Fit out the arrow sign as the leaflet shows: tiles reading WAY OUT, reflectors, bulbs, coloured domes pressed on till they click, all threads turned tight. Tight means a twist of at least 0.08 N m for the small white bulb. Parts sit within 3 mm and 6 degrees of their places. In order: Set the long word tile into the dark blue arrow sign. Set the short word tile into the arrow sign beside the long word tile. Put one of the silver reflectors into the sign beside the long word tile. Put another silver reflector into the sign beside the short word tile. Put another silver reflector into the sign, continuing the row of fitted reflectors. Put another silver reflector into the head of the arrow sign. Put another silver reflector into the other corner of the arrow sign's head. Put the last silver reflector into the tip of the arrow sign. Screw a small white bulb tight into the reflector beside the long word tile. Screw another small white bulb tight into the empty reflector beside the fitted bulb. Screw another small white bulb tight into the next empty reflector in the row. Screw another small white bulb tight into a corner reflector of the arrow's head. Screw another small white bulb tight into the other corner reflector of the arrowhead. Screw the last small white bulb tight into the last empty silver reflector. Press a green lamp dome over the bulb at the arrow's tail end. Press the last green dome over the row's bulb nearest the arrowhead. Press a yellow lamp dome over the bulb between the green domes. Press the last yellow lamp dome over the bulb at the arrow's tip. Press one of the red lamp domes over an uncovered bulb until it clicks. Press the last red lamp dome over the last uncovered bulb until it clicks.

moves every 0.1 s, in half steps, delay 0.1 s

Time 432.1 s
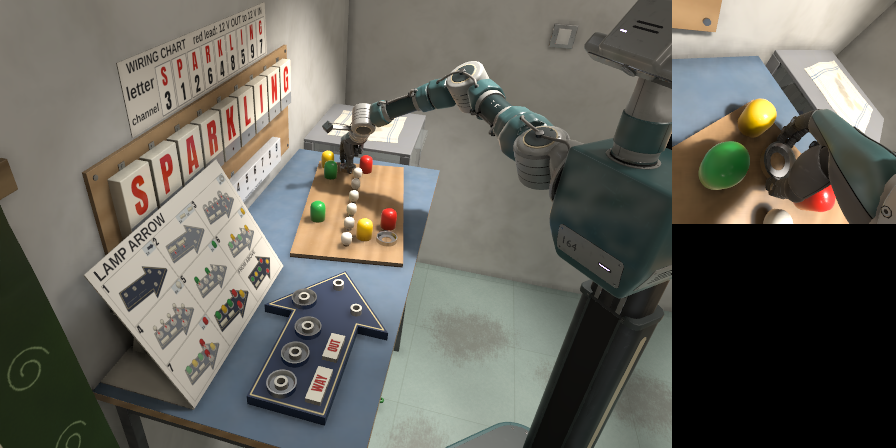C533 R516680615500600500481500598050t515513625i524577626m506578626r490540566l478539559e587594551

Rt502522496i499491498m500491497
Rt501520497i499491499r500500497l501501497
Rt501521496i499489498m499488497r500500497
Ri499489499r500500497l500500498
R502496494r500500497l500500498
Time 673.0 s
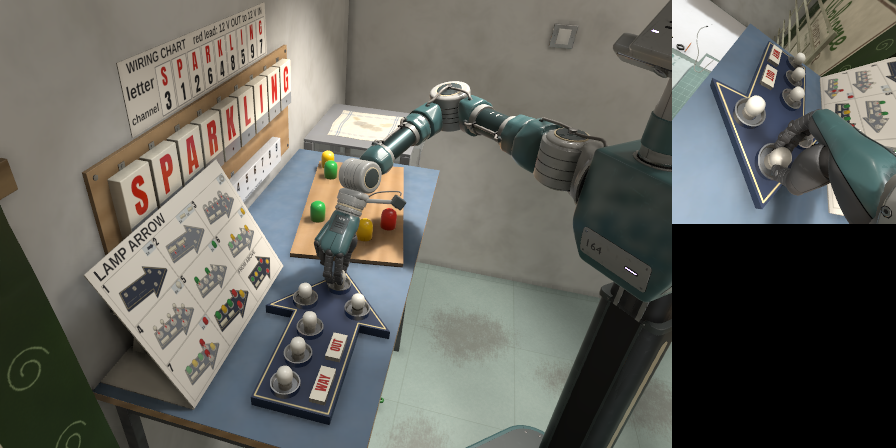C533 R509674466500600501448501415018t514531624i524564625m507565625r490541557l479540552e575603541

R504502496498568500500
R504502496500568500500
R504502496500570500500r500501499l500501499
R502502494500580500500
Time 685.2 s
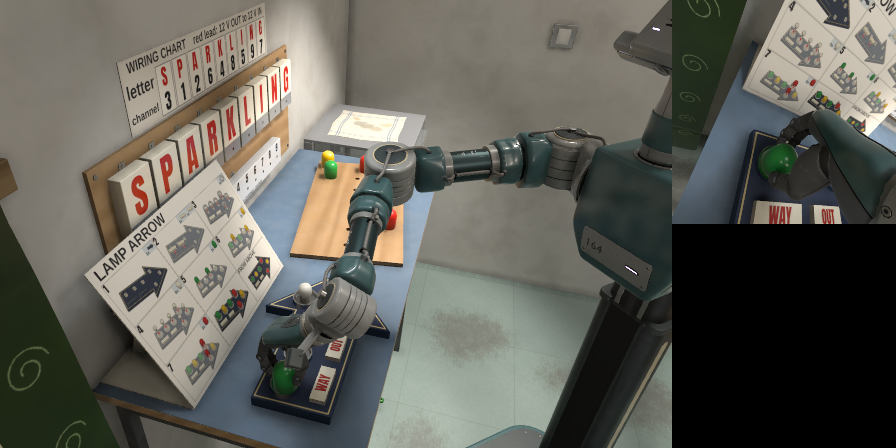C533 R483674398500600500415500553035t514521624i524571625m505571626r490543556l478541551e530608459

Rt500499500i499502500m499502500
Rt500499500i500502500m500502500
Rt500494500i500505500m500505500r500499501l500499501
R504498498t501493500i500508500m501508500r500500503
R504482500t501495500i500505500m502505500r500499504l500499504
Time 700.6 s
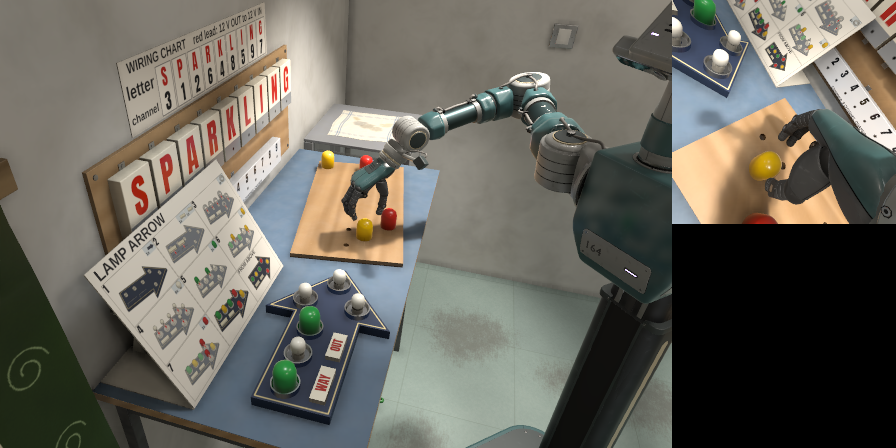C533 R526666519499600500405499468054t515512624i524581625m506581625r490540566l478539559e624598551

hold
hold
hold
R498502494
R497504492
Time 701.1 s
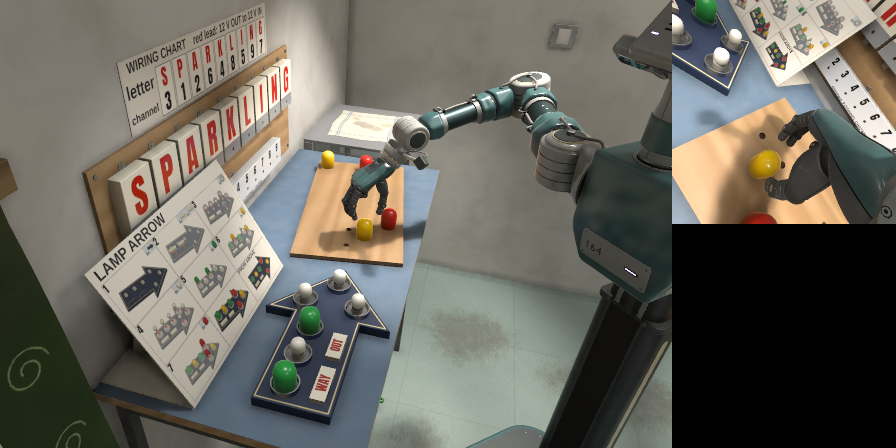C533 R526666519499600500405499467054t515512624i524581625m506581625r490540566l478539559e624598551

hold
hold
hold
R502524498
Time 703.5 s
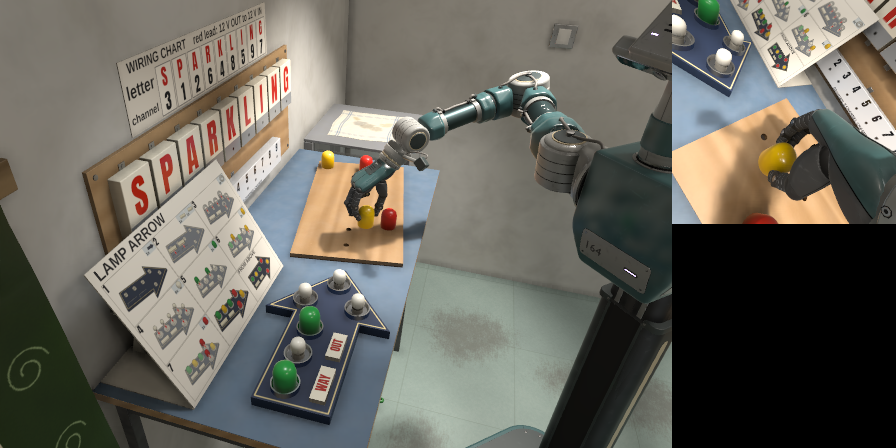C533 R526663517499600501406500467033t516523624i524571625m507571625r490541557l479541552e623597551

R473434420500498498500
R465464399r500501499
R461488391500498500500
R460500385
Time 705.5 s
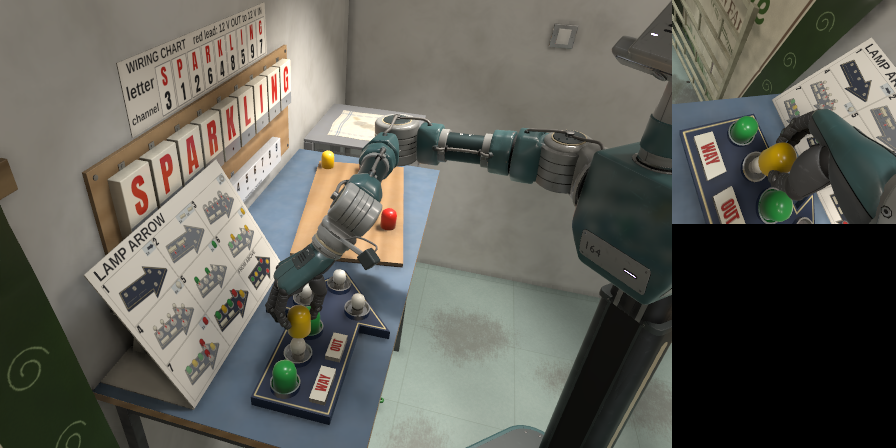C533 R489659415500600500407500462033t516523624i524571625m507571625r490543556l478542551e538609502

hold
hold
hold
hold
hold
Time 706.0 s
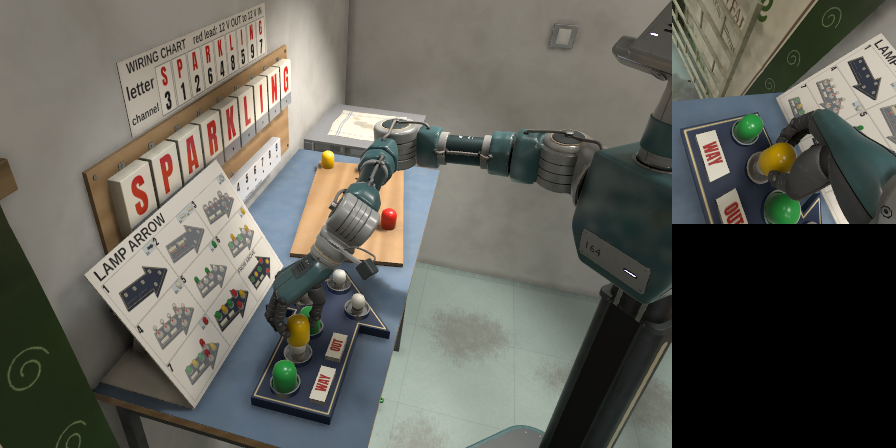C533 R489662415500600500408500462033t516523624i524571625m507571625r490543556l478542551e538611501

R502500500
R504500502
hold
hold
hold
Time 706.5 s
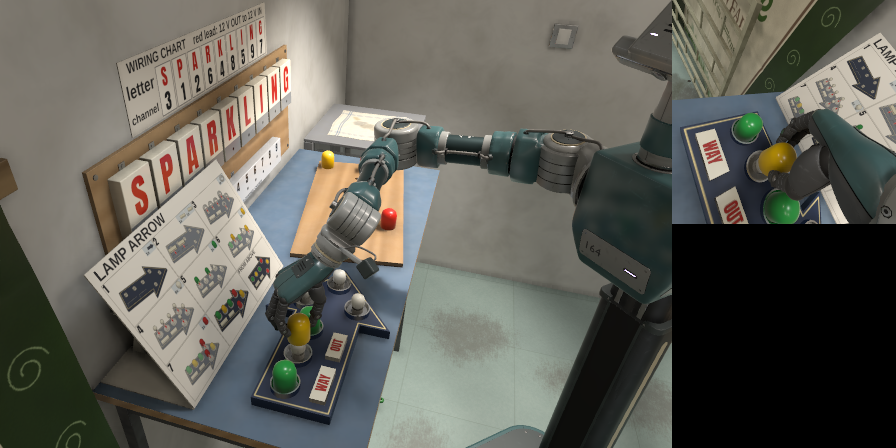C533 R489662416500600500408500462033t516523624i524571625m507571625r490543556l478542551e538611501

R500516498
R500534498
R502548498
R502550498
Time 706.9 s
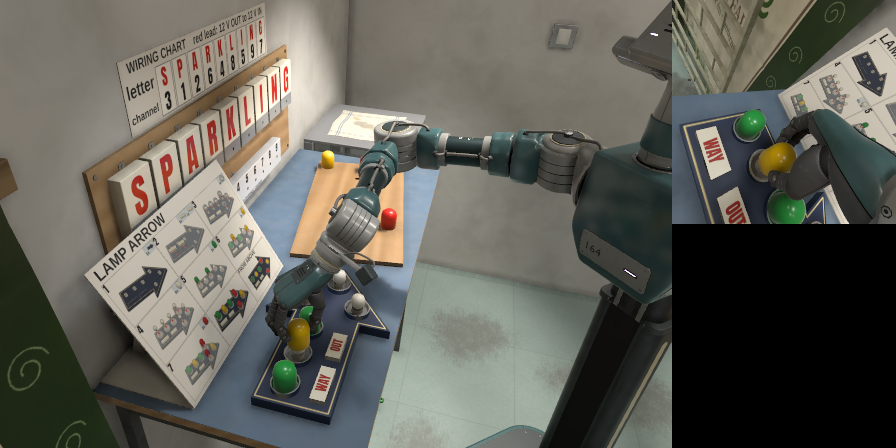C533 R489667416500600500408500462033t516523624i524571625m507571625r490543556l478542551e538612501

R502542500
R500530498
R500524498
R502526498t503541483i498478494m499478492
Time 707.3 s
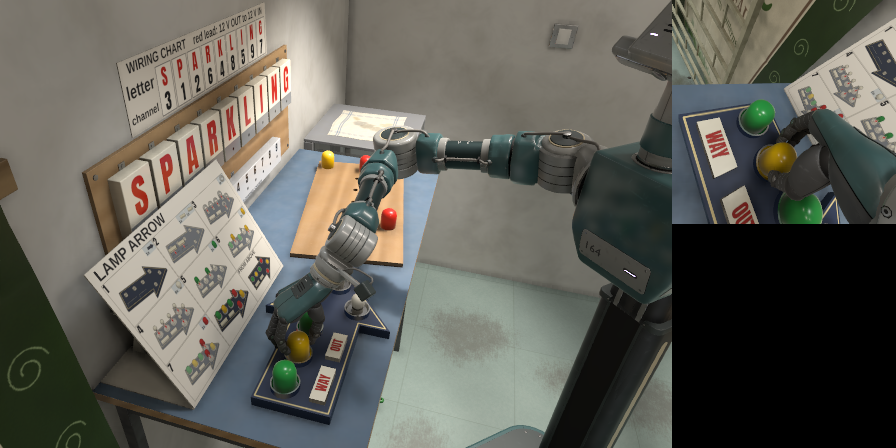C533 R488674416500600500408500462033t515523624i523571625m507571625r490543556l478542551e538616501

R504528498e505504510
Rt504541483e503500508
R502516500
R504506500
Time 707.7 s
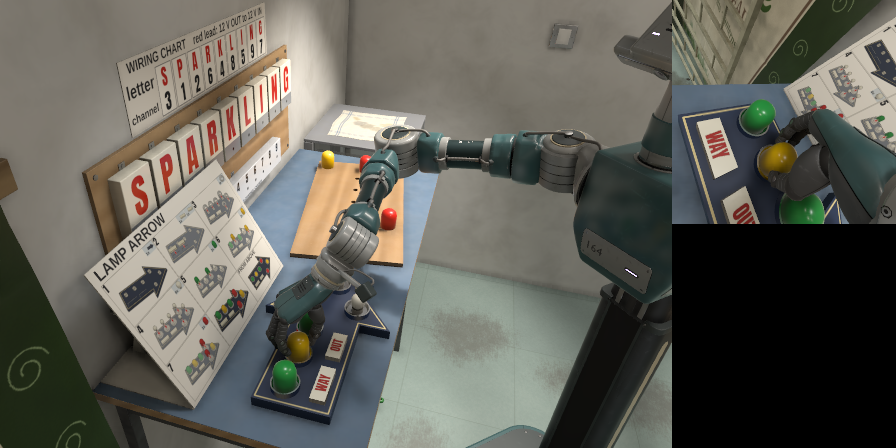C533 R489674416499600499407499462033t515523624i525570625m506571625r490543556l478542551e538615501

R504498498
R502494498
hold
hold
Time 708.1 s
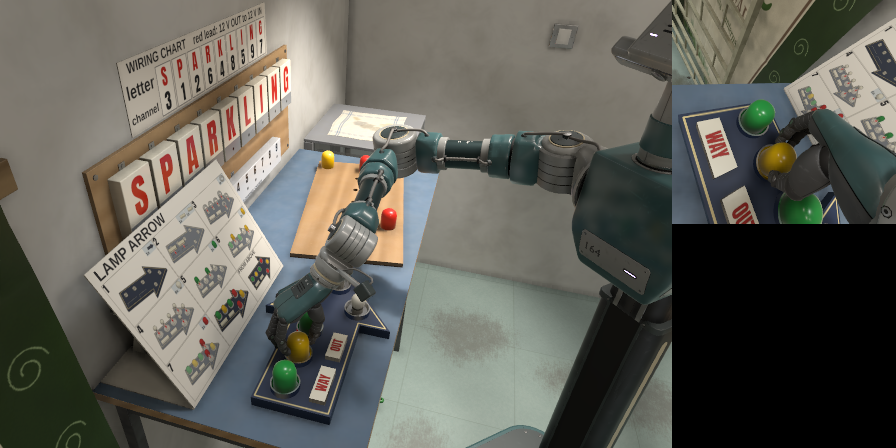C533 R489674416500600500407500462033t515523624i525571626m506571626r490543556l478542551e538615501

R504498498t503532489i497483496m499483494
R504500498t501511498i499494499m500494498
Rt500499500i500501500m501500500
R502502498t500499500i500501500m500501500
Rt500499500i500502500m500501500
Rt500499500i500502500m500502500
Rt500495500i500505500m500505500r500499501l500499501
R502498498t500492500i499507500m500509500r500497503
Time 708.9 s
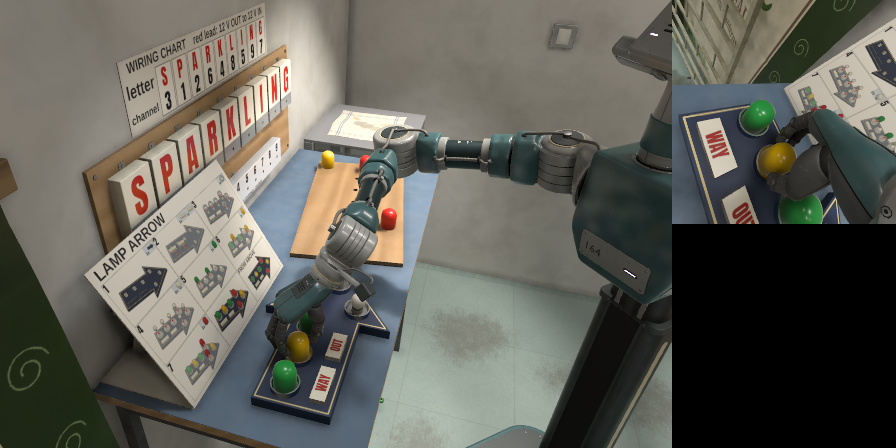C533 R489674416500600500408500462040t515519624i525574626m506574626r490542556l478542551e538615501

R502482498t500495500i499504500m500505500r500498506l501498505
R504462502t500499500i499501500m500500499l501499504
R503448516500504500500t500499500i500502500m500501500r500500503
R504446536500510500500r500500502l501499503
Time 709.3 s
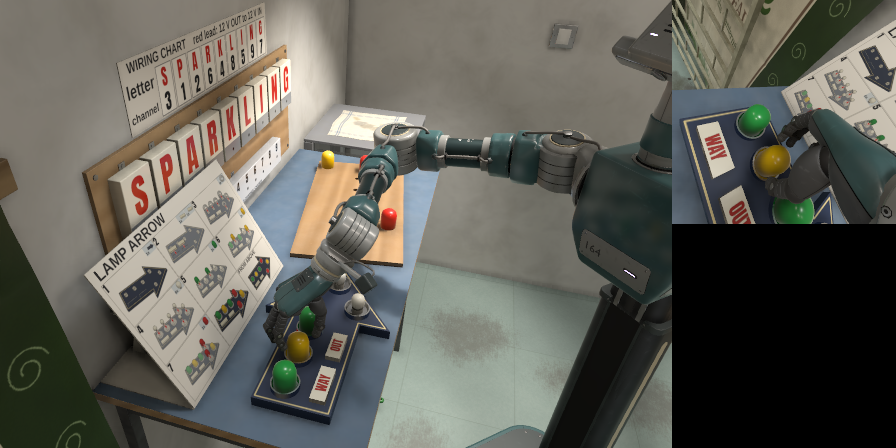C533 R489669416500600500408500462051t515514624i524579626m506579625r490540562l479540555e538614501

R505462569500514500500m500502500r500500502
R508484597500518500500r500500502l500499502
R507496611500520500500r500500502l500500502e558484590
R509500613500520500500r500500502e563482584
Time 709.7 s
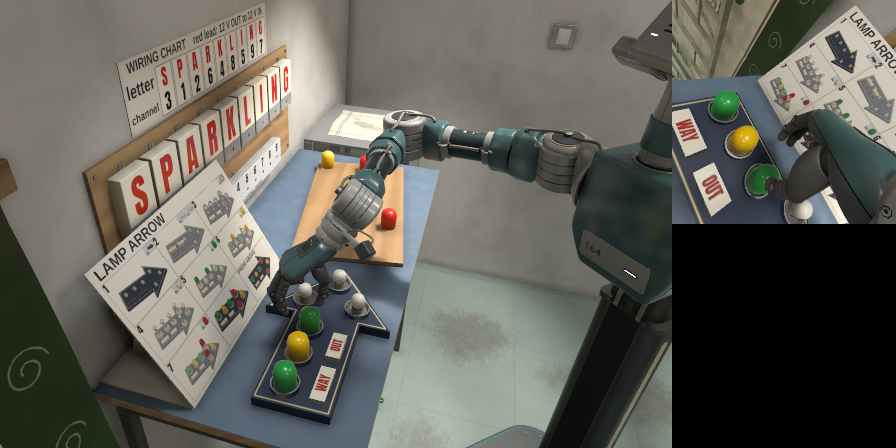C533 R490662432500600500404500473054t515513624i524581626m506581625r490540564l479539558e543610512

R509502611500522500500
R507502611502522498500
R507502611502520498500
R507502611500520500500
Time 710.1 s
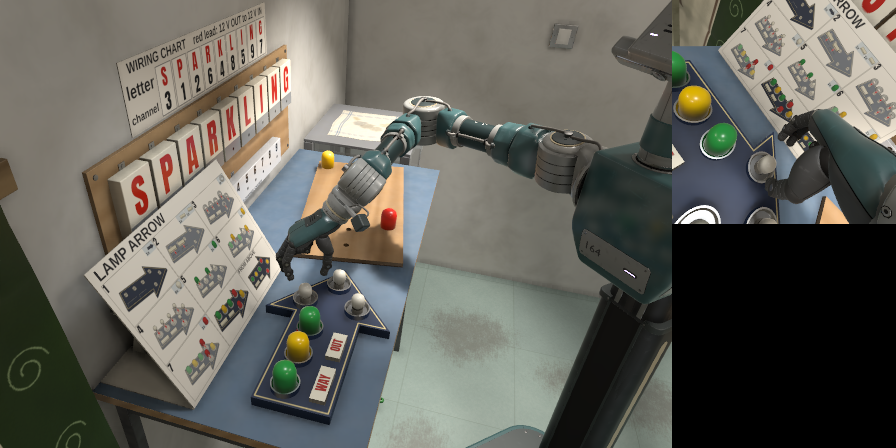C533 R491662456500600500401500488054t515513624i524581626m506581625r490540566l479539559e556607527

R507502611500520500500
R507500611500520500500
R507502611500520500500
R507502611502522500500
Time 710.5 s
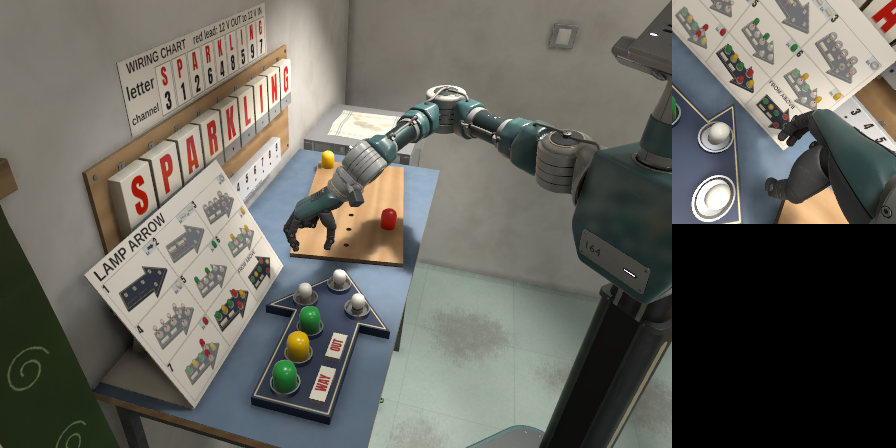C533 R493661480499600500400499502054t515513624i524581626m506581625r490540566l479539559e570604539

R507502611502522498500
R507500611500520498500
R507500611500520500500
R507502609500522500500e553494520
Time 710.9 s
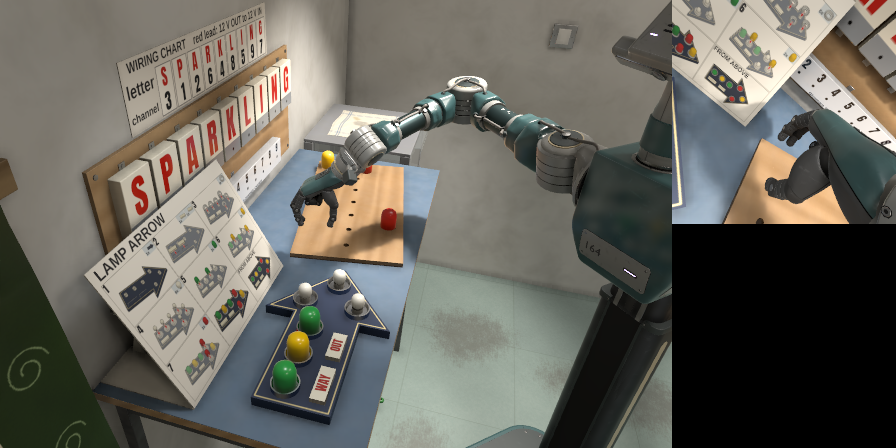C533 R494661504500600500402500518054t515513624i524581626m506581625r490540566l479539559e584600545

R507502609500522500500
R505502609500520500500
R507502611502520500500
R505502611502520500500
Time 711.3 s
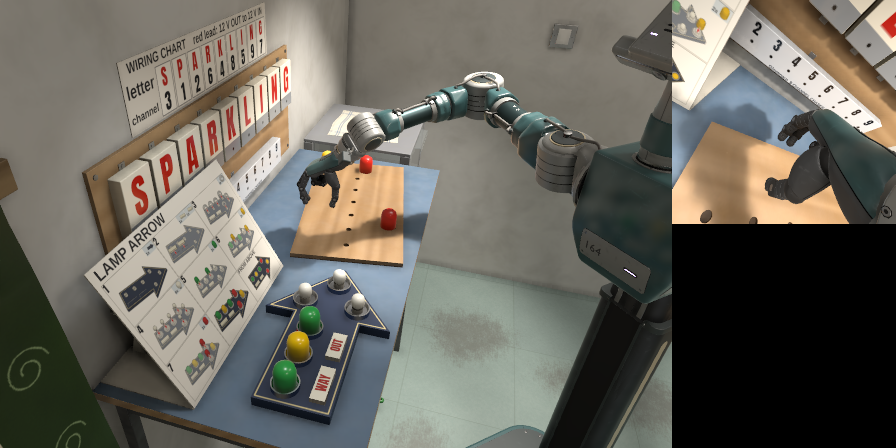C533 R496662528500600500405500532054t515513624i524581626m506581625r490540566l479539559e594598549

R507500611502520500500
R507502609500522500500
R507502609500522500500
R505502609500520500500e500506500
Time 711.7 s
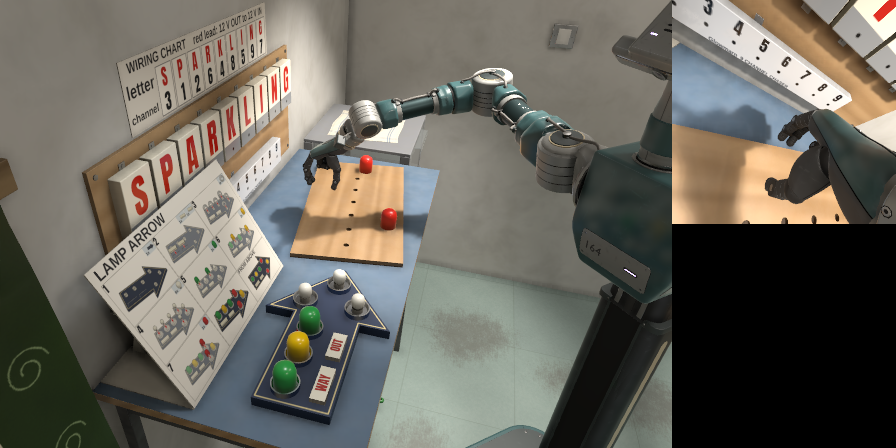C533 R497661552500600500412500547054t515513624i524581626m506581625r490540566l479539559e600596550

R505500609502520500500e492514499
R505500609502520500500e484508497
R507500607502522500500e472506496
R507500607500522500500e466510494
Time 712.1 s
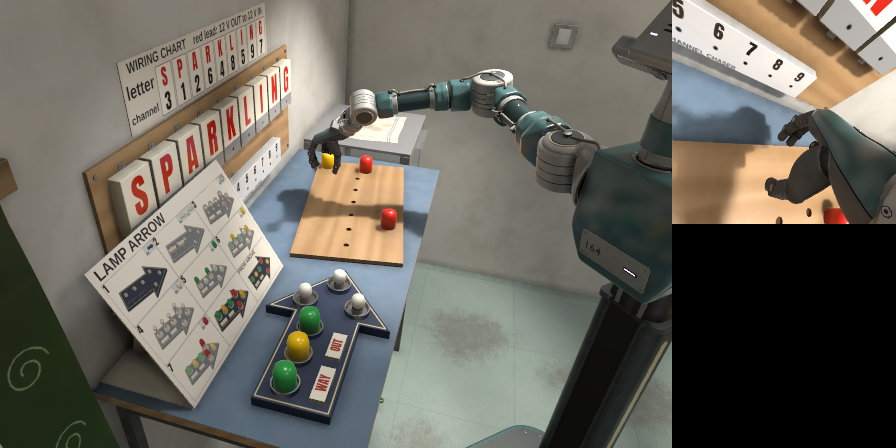C533 R499662576500600500419500559054t515513624i524581626m506581625r490540566l479539559e600597550

R507500607500520500500e458514491
R507500607502520500500e447518488
R507502605502520500500
R507506599500520500500
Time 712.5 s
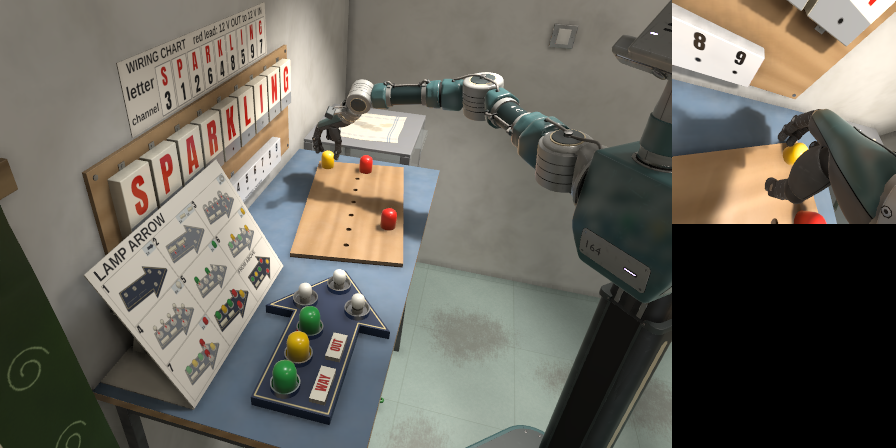C533 R500662600500600500429500571054t515513624i524581626m506581625r490540566l479539559e595599549

R507514579500520500500
R508522555500518498500
R506514528502514500500
hold
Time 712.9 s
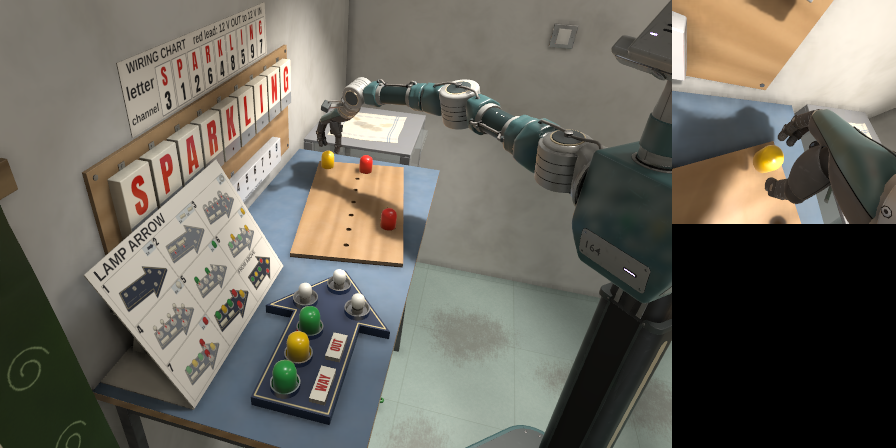C533 R502665618501600498439502579054t515513624i524581626m506581625r490540566l479539559e581603544

hold
hold
R507502482
R507524482
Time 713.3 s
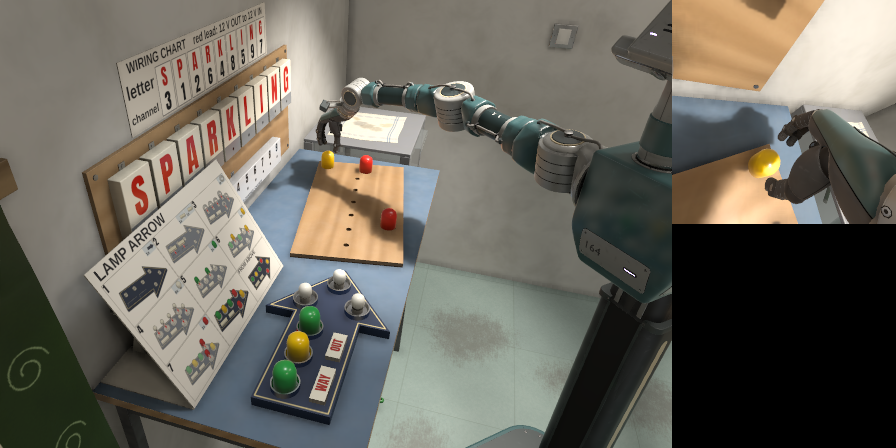C533 R501665619500600499441500580054t515513624i524581626m506581625r490540566l479539559e578603543

R505544480498500498500
R505546480
R505534480498500498500t500503500i500497500m500497500
R490564433491488489500t500508500i500492500m500491500e433584445
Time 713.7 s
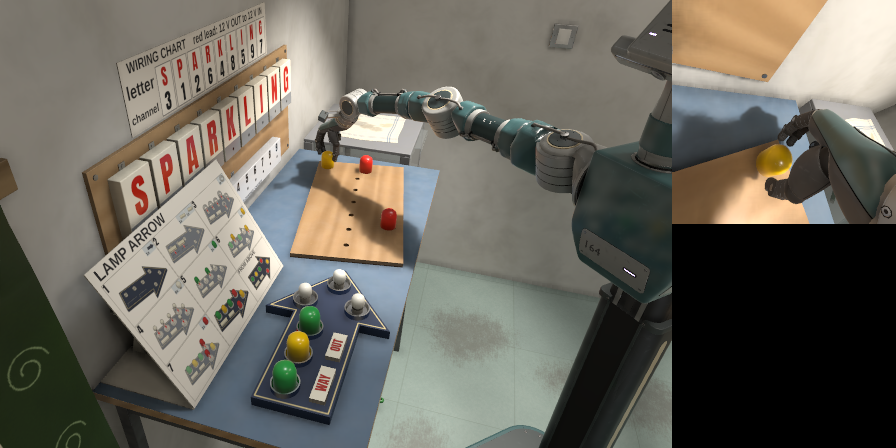C533 R501674619501600498441502580054t515513624i524581626m506581625r490540566l479539559e572607539

R510516477500500498500t500512500i500487500m500488500e459574459
R522492499t500511500i500487500m500488500
Rt500510500i500494500m500503500
R513498481t500499500i499497500m500499500
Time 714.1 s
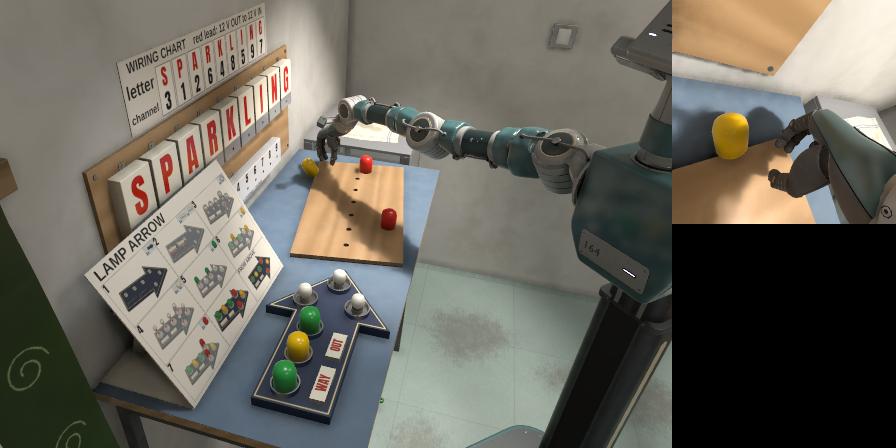C533 R500677619502600498440503580028t515525625i524567626m506568626r490540566l479539559e563619532

R513492483500500502500t501509497i499492498m500492498r500500499l500500499
Rt500502500i500497500m500497500r500501500l500500501
Rt500503500i500499500m500496500
Rt499498500i501500500m500499500r500500501l500500501
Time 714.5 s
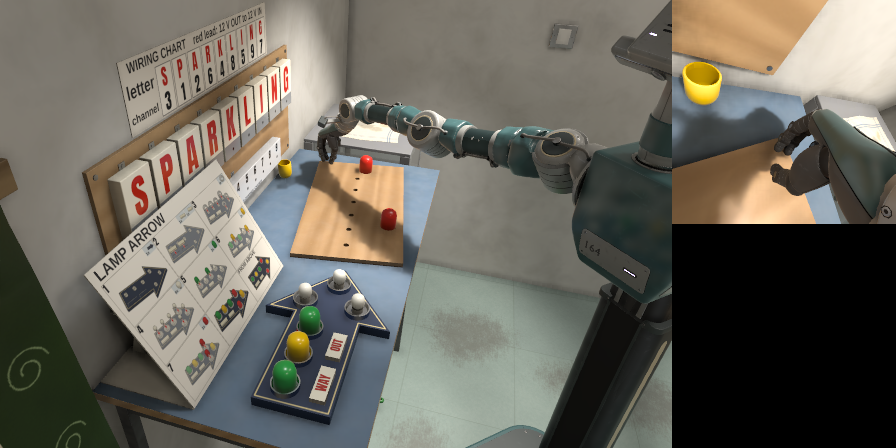C533 R500677619501600498440503580019t516530624i524562625m506566625r490540566l479539560e564618532

R511496479t501515495i499492497m500491497r500500498l500501498
R511490481t500500501i500501500m500498500r500499500l500500499
R509482481t500505499i499498499m500498499r500500499
R542436531508512507500t501513496i499494498m499494498r500500498l500500498e545428541
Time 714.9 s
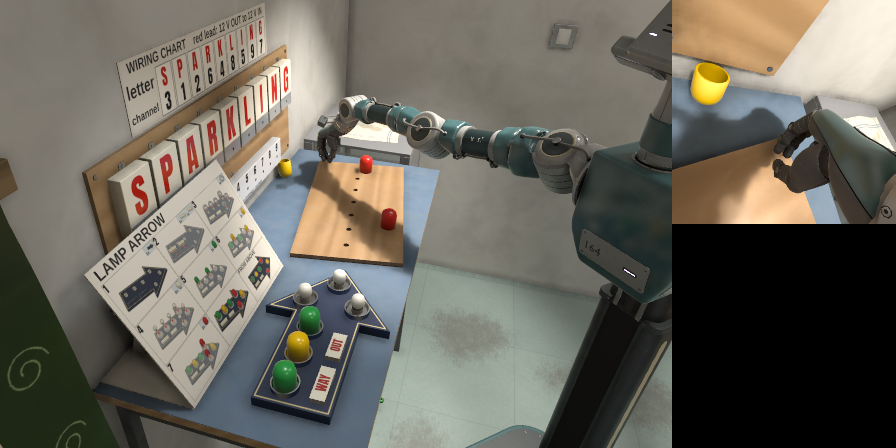C533 R500676619501600497440503580010t516535623i523560624m506561624r490540565l478539559e563618532

R505448478497496508500t499496501i500503501m500502501r500500501l500500501e562406556
R503458450498478500500t499491503i501506502
R485456431502464498500
R495440448504468500500
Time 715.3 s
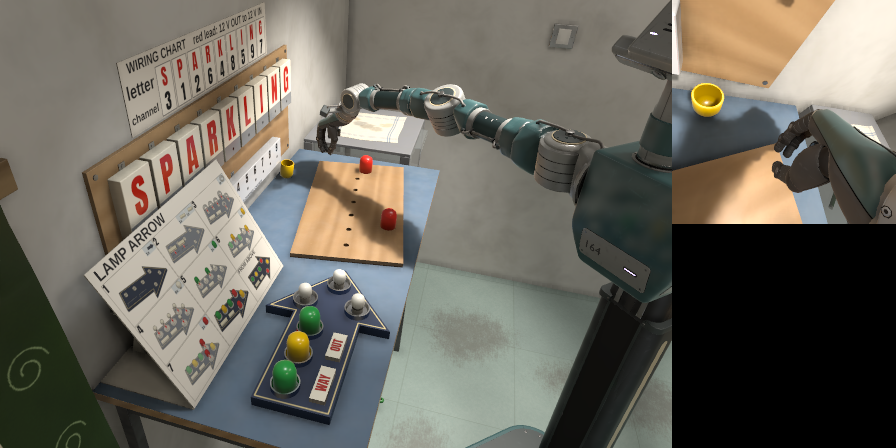C533 R500669617501600498434502575014t515533624i523562625m506562625r490540566l478539560e572605540

R488452437502464500500
R472468414502458500500
R461484393502452500500
R459494387500452500500
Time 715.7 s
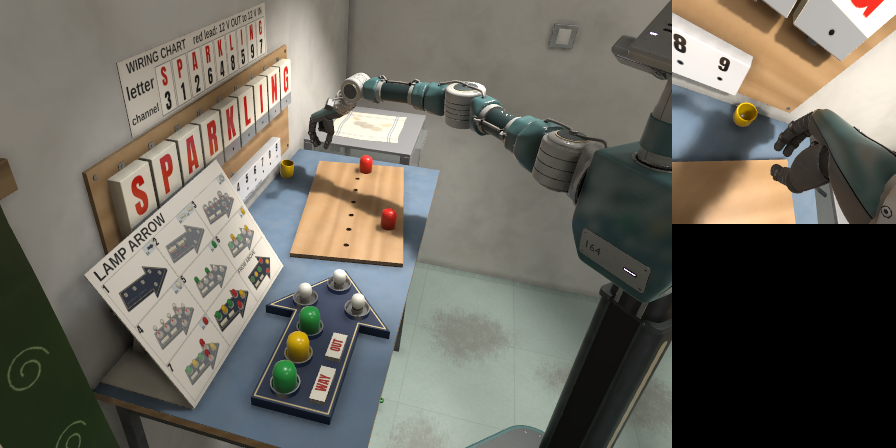C533 R494659605500600500416500554017t515531625i524563625m506563625r490540566l478539560e583603545

R461500387498452500500
R465502387498452500500
R472500386500452500500
R476500386500452500500
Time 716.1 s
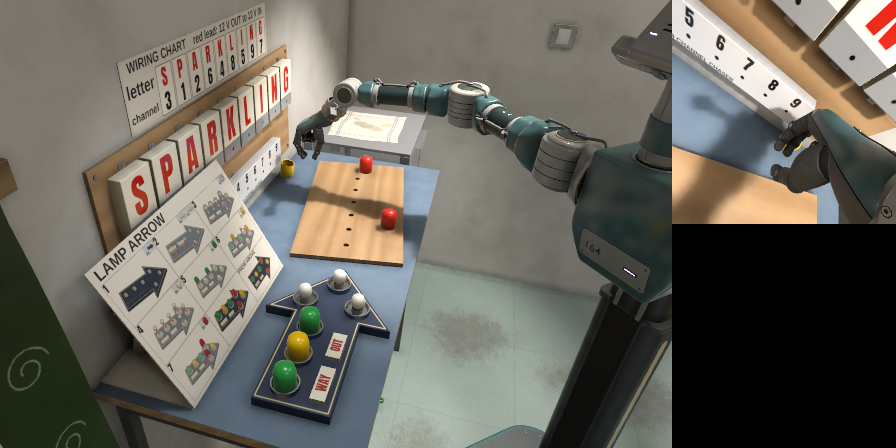C533 R486659583500600500402500522017t515531625i524563625m506563625r490540566l478539560e586603546

R480500384500452500500
R486500385498452500500
R492500385498452498500
R498500386500452498500
